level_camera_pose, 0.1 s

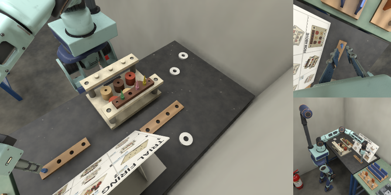R -351 528 75, -1 100 0, -98 -1 21, 28. Base. Camera 628, 2 84 54, 100 -3 0
R412632269499600500402499521028 B500500500

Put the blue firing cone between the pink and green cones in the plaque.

hold
